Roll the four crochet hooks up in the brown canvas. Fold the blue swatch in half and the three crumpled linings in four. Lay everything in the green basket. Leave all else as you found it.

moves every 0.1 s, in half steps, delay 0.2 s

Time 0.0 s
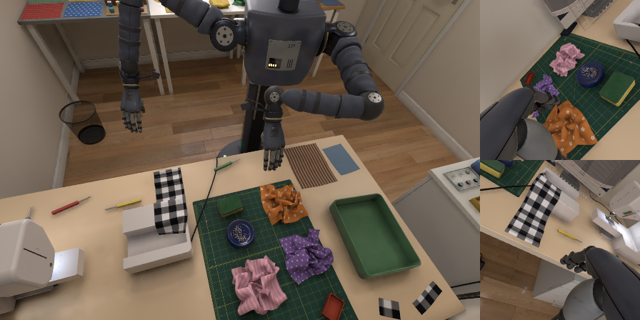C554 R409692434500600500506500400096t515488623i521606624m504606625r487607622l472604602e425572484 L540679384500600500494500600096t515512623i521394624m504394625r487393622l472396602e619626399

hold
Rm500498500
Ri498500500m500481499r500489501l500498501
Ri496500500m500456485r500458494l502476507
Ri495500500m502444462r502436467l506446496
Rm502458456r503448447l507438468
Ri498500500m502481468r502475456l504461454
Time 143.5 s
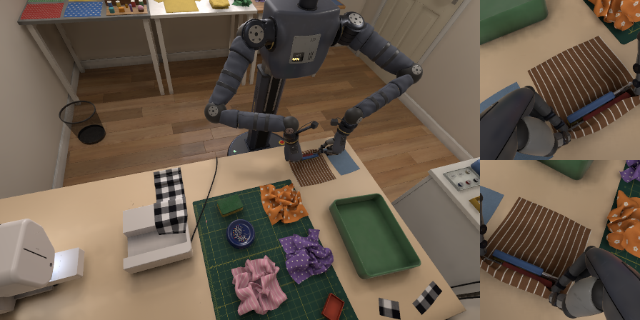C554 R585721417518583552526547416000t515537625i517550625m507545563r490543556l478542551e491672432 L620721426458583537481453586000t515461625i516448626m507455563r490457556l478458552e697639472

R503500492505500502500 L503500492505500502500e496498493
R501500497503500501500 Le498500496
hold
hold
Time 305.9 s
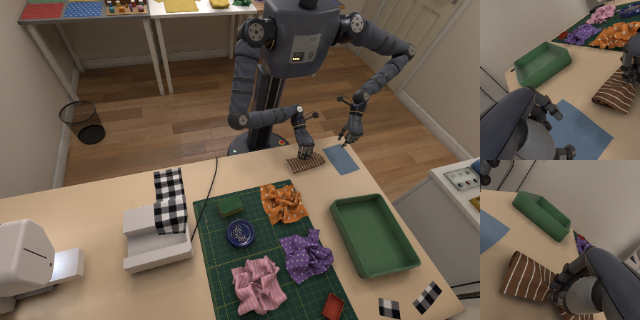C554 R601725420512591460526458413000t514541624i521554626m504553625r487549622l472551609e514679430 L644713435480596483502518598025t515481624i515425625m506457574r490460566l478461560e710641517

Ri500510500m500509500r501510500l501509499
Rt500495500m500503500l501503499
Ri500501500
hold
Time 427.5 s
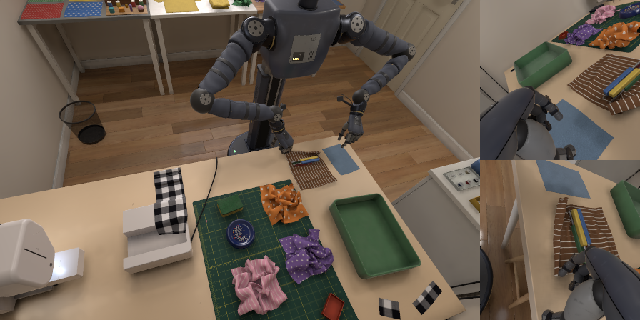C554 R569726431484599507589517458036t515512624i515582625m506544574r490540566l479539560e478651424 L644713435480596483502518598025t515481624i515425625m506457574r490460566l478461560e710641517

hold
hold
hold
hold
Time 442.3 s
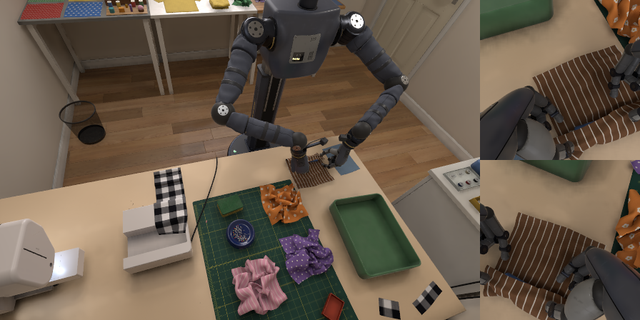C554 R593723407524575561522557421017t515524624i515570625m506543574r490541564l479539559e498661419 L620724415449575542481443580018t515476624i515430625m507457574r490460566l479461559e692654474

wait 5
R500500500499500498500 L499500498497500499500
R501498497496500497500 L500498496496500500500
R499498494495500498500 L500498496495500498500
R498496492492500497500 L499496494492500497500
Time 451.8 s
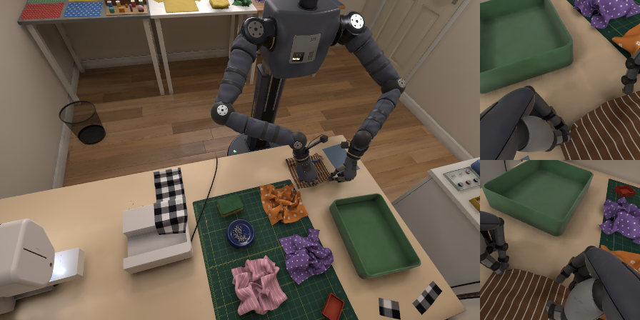C554 R598720387534590526527518405017t515524624i515569625m506543574r490541566l479539559e498661419 L627728392457589513477475594000t515461626i517448626m507455563r490457556l478458551e689656471

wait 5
Lt502477492i503520492
Lt502476492i503521491
L500498500
L499494503
L499490503497500499500t502477491
L499486503495500498500
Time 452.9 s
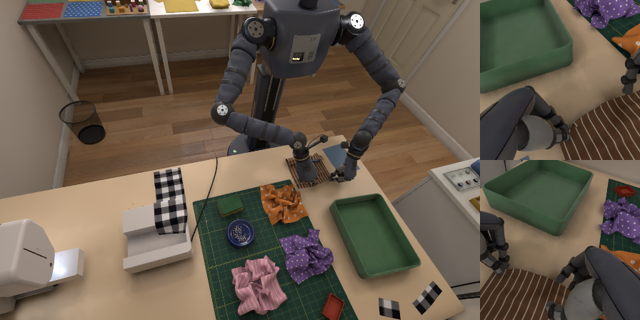C554 R598720387533590526527518405017t515524624i515569625m506543574r490541566l479539559e498661419 L627728392457589513477475594000t515459626i517446626m507455563r490457556l478458551e689656471

L500484504492500497500
L499482507492500497500
L497484508493500499500
L497484508493500499500
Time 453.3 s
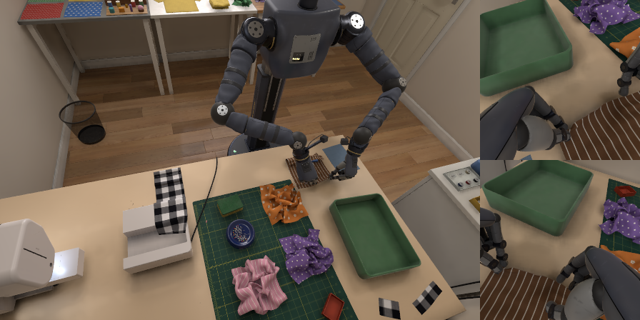C554 R598720387534590526527518405017t515524624i515569625m506543574r490541566l479539559e498661419 L627725393458590509476479595000t515459626i517446626m507455563r490457556l478458551e690656473

L497484508493500499500
L497484508492500497500
L496484509492500497500
L497484511495500498500
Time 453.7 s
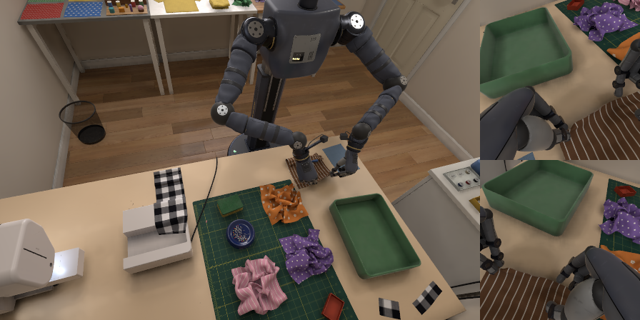C554 R598720387534590526527518405017t515524624i515569625m506543574r490541566l479539559e498661419 L626721394459591503476486596000t515459626i517446626m507455563r490457556l478458551e692656476

L498488510495500498500
L497490508495502498500
L497494508
L498496505497500499500
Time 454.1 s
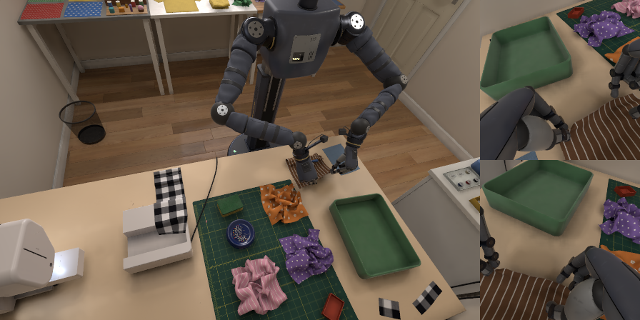C554 R598720387534590526527518405017t515524624i515569625m506543574r490541566l479539559e498661419 L626718396460592499476490597000t515459626i517446626m507455563r490457556l478458551e694656478

hold
hold
hold
R501500497t500501500i500499500
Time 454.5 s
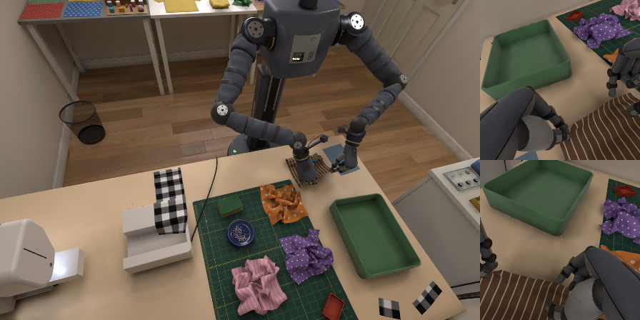C554 R598720387534590526527518405017t515524624i515569625m506543574r490541566l479539559e498661419 L626718397461592498476492597000t515459626i517446626m507455563r490457556l478458551e694656479

R502500495t501507499i501493499m500500499r500500499l500500499
R502502490503500501500t500502500i500498500m500501500r500499500l500499500
R502504487505500502500t501507499i501493499m500500499r500500498l500500499
R502506487505500502500t499500500i499500500m500500501r500500501l500500501
R502508487505500502500t500506499i500493499m500500499r500500499l501500499
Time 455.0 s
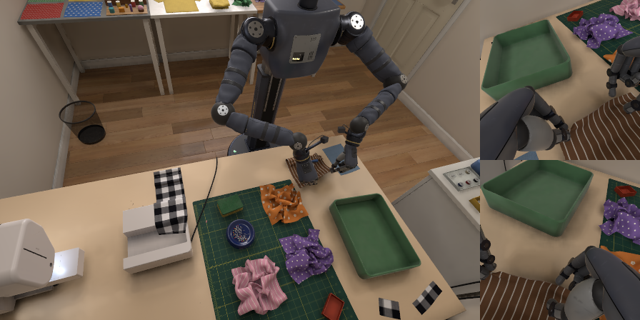C554 R598720386533590527526518405011t516528624i516565625m506543573r490540566l478539559e498661419 L626718397461592498476492597000t515459626i517446626m507455563r490457556l478458551e694656479

R500510491505500502500t499496501i499504501m500500501r500500501l501500501
R499512494505500502500
R498516496504500500500l500500501
R499518498503500501500
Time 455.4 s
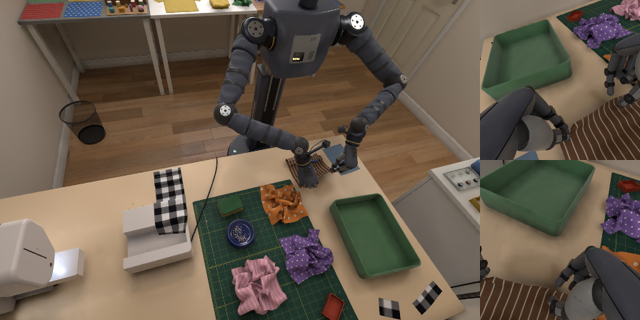C554 R599722383532589531526523406009t515529624i515564625m507543573r490540565l479539559e501660418 L626718397461592498476492597000t515459626i517446626m507455563r490457556l478458551e694656479

R500518500
R501514502
R498510501
R497506499
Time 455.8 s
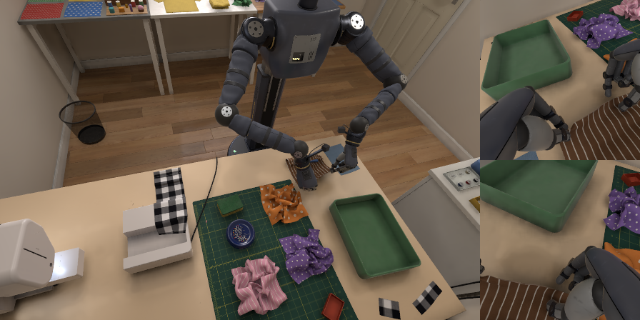C554 R599726383532589533526525407014t515526624i515567626m507543574r490540566l479539560e502662418 L626718397461592498476492597000t515459626i517446626m507455563r490457556l478458551e694656479

hold
R500500500502500499500
hold
hold
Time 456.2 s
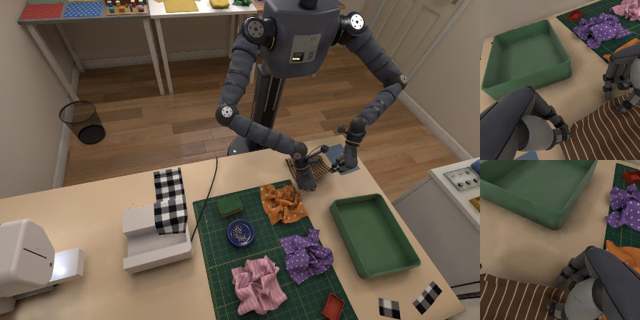C554 R599727383532589533526525407014t515526624i515567626m507543574r490540566l479539560e502662418 L626718397461592498476492597000t515459626i517446626m507455563r490457556l478458551e694656479

hold
R500500500t500505500i500495500
hold
Rt500505500i500494500
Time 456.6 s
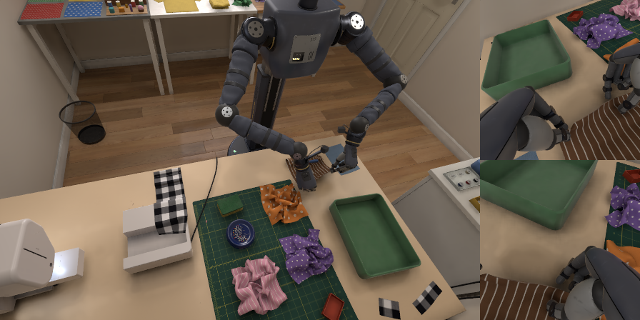C554 R599727383532589534526526407013t515527624i515566626m507543574r490540566l479539560e502662418 L626718397461592498476492597000t515459626i517446626m507455563r490457556l478458551e694656479

Rt500504500i500494500
Rt501504500i501494500
Rt500504500i501494500
Rt500504500i501494500
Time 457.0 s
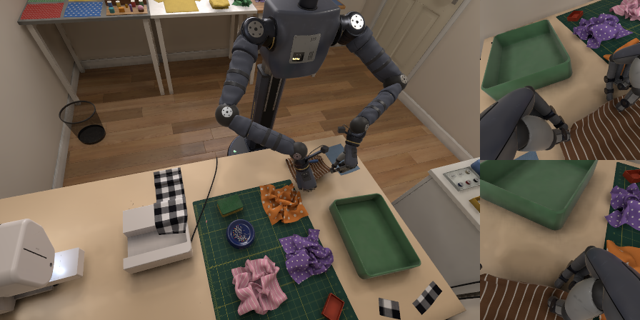C554 R599727383532589534526526407003t515533624i516559626m507543574r490540566l479539560e502662418 L626718397461592498476492597000t515459626i517446626m507455563r490457556l478458551e694656479

Rt500504500i501494500
Rt500504500i501494499
Rt500505500i501494498
Rt500505500i501494498
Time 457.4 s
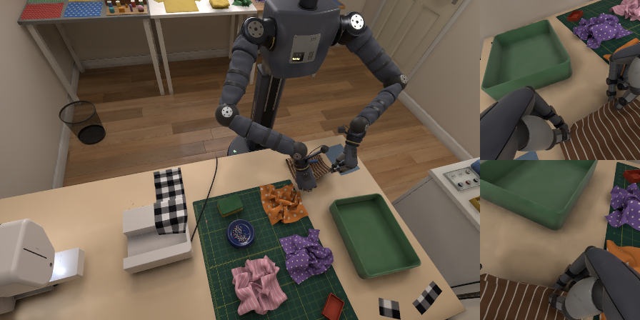C554 R599727383532589534526526407000t515537624i517553626m506543574r490540566l479539560e502662418 L626718397461592498476492597000t515459626i517446626m507455563r490457556l478458551e694656479

Rt500506500
Rt500505499i500498500
Rt501509497i501493498m500500499r500500499l500500499
Rt502514495i502488496m500500497r500500497l500500497
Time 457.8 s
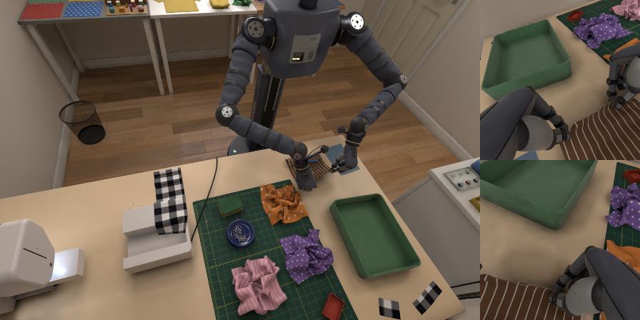C554 R599727383532589534526526407000t515538626i517553626m506543574r490540566l479539560e502662418 L626718397461592498476492597000t515459626i517446626m507455563r490457556l478458551e694656479

Rt501515495i502486495l501500497
Rt501515495m500500497r500500497
Rm500500497r500500497l501501497
R499500503m500500497
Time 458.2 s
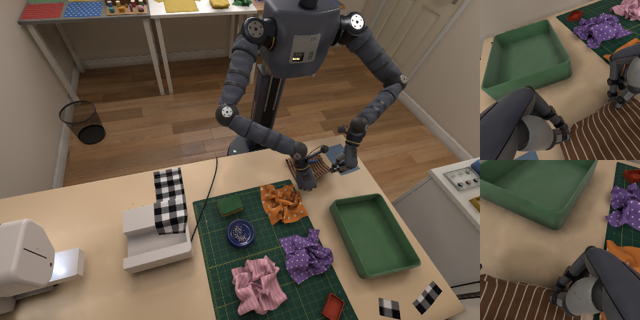C554 R599727383532589534526526407000t515538625i517552626m507543571r490540563l479539557e502662418 L626718397461592498476492597000t515459626i517446626m507455563r490457556l478458551e694656479

Rm500500497r500500497
R499502503m500500497r500500497l500500498
Rm500500497l500500498
Rm500500497r500501497l500500498
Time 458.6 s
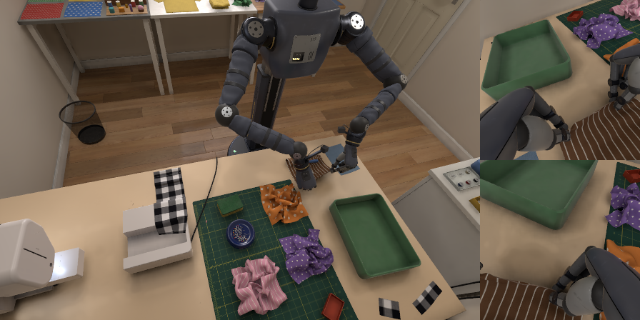C554 R599727383532589534526526407000t515538625i517552626m507544567r490540560l479540554e502662419 L626718397461592498476492597000t515459626i517446626m507455563r490457556l478458551e694656479

Rm500500497l500501498
Rm500501498
Rm500501498r499501499
Rm500501499l500501499
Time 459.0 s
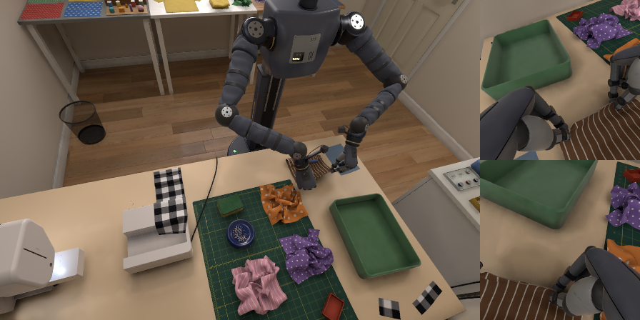C554 R599727383532589534526526407000t515538625i517551626m507544564r491541557l479541551e502662419 L626718397461592498476492597000t515459626i517446626m507455563r490457556l478458551e694656479

Rr499501499
Rr500502499
hold
hold
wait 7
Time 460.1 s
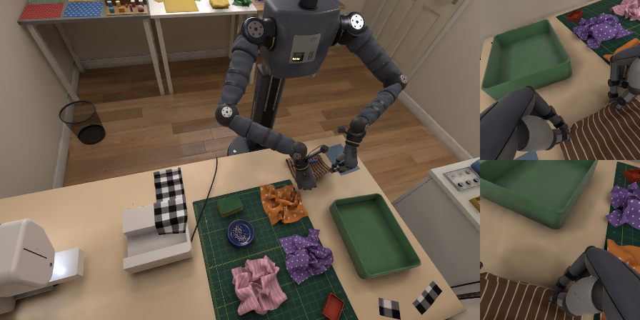C554 R599727383532589534526526407000t515538625i517551626m507545563r490543556l478542550e502662419 L626718397461592498476492597000t515459626i517446626m507455563r490457556l478458551e694656479

hold
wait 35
R499498503
R499492503497500499500t502519493i503483493e495492496 L500498500
R498486505493500499500t502520492i503482492 L501496502497500499500
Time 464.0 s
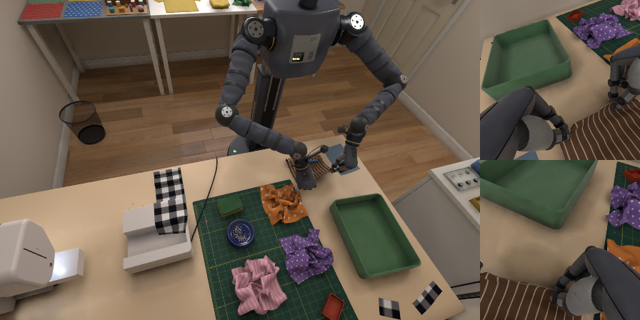C554 R599727384532589534526526407000t515538625i517551626m507545563r490543556l478542550e502662419 L626718397461592498476492597000t515459626i517446626m507455563r490457556l478458551e694656479

R498480505492500497500t502521492i503481492 L499496503
R497478508492500497500 L499496503497500499500
R497478508492500497500 L499494503497500499500
R497478511490500498500 L498494505497500499500
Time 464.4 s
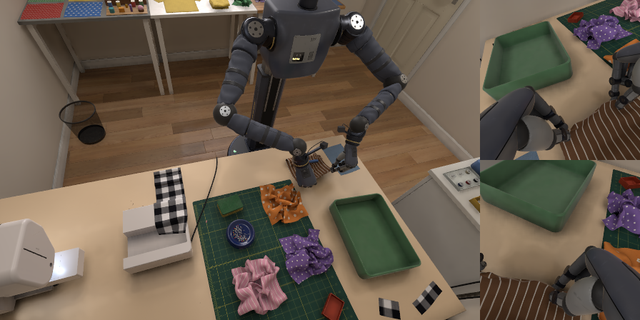C554 R598724384533590530527521406000t515539625i518551626m507545563r490543556l478542550e500661418 L626717397461592497476493597000t515459626i517446626m507455563r490457556l478458551e694656480

R498478513490500498500 L497494506497500499500
R497478515489500497500 L497492508496500500500
R496478518489500497500 L497492508496500500500
R495478521487500498500 L498492510497500499500
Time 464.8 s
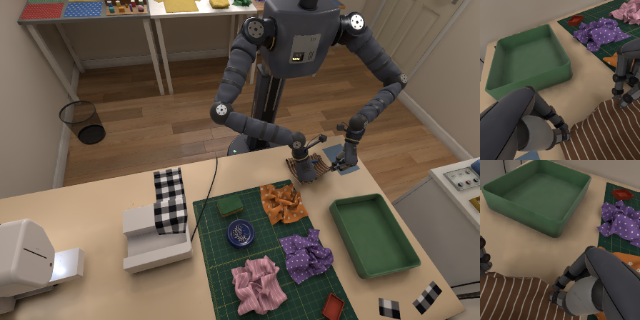C554 R598719387535591522527513404000t515539625i518551626m507545563r490543556l478542550e496661420 L625716398462592495476496597000t515459626i517446626m507455563r490457556l478458551e695656481

R495476521487500496500 L497490511496500497500
R493478522487500496500 L497488511495500498500
R494478523489500497500 L496486513493500499500
R493478526489500497500 L496484518492500497500
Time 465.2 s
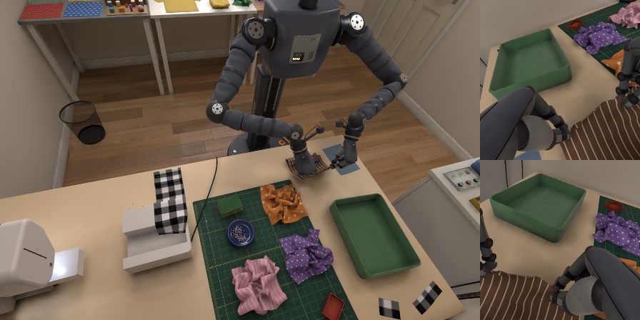C554 R596714391537592513527503404000t515539625i518551626m507545563r490543556l478542550e492662423 L625714400462592492476499597000t515459626i517446626m507455563r490457556l478458551e696657483

R493480526490500498500 L493484522490500498500e508498516
R492482529490500498500 L494482523490500498500
R492482529489500497500e485500510 L493482526490500498500
R492486529489500497500 L491486527491500496500
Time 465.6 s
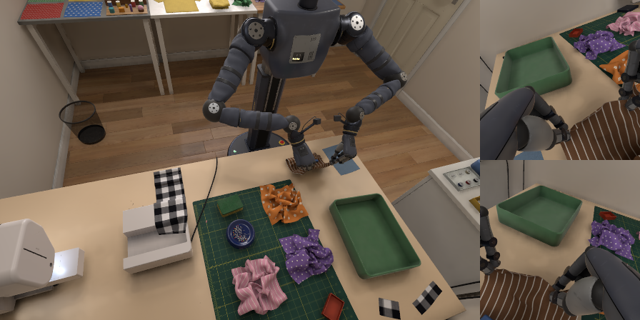C554 R595709396538592506527495404000t515539625i518551626m507545563r490543556l478542550e489663425 L624710404464592485476506597000t515459626i517446626m507455563r490457556l478458551e698657487

R493490531489500497500 L492492529491500496500
R492492531492500497500 L491494527489500497500
R492494531492500497500 L492494529490500498500
R491496530489500497500 L492494529490500498500
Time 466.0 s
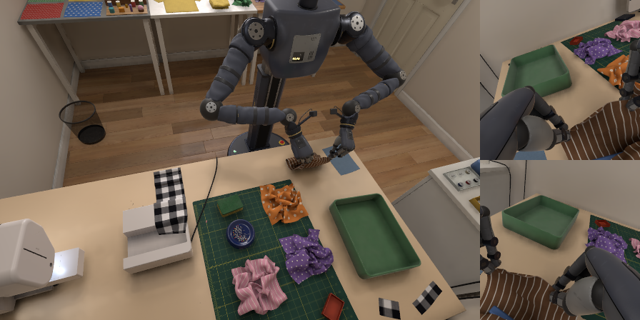C554 R594707402541591499527487404000t515539625i518551626m507545563r490543556l478542550e487664427 L623708409466592480476513596000t515459626i517446626m507455563r490457556l478458551e698658490

R492498531489500497500 L492496529490500498500
R492498531490500498500 L491498530489500497500
R493500531490500498500 L491500530489500497500
R493504531492500497500e492510515 L491504530492500497500
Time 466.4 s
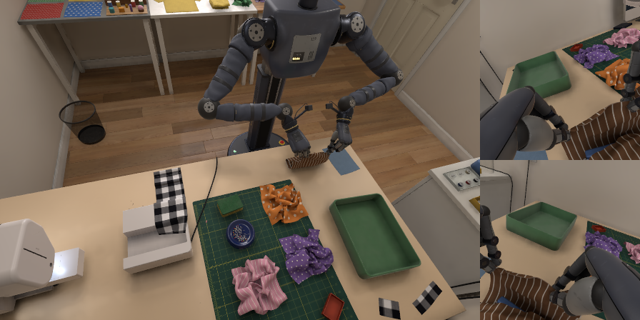C554 R592706408542590492526480406000t515539625i518551626m507545563r490543556l478542550e484666431 L621707415467590473477520595000t515459626i517446626m507455563r490457556l478458551e699660496

R492508531492500497500e490510516 L492508529493500499500
R491510530492500497500e491512518 L492512529492500497500
R492514529492500497500 L492514529492500497500
R494514528492500497500 L491514527492500497500
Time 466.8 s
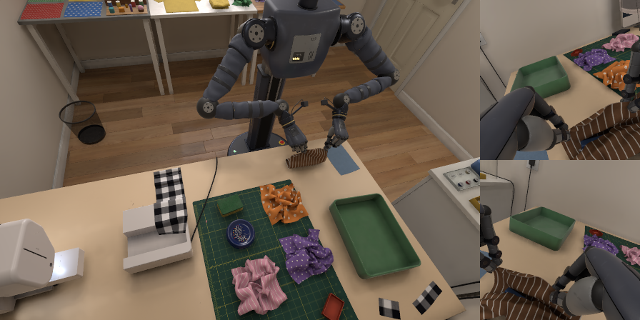C554 R590707415544589486526473407000t514539625i518551626m507545563r490543556l478542550e482670436 L619708422469589466477528593000t515459626i517446626m507455563r490457556l478458551e698664502

R493516526495500498500 L492516524493502499500e498506517
R492516524495500498500 L493518522493500499500
R493518522493500499500 L495518521495500498500
R495520521493500499500 L495518521495500498500
